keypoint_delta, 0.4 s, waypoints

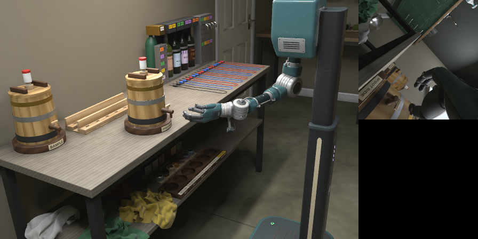R 15 569 1502, -89 -12 44, -45 6 -89, 36, tips 15 21 124, 23 73 125, 6 72 125, -10 40 66, -21 39 60. Base. Camera 676, -2 37 93, 100 4 0

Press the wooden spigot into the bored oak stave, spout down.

done
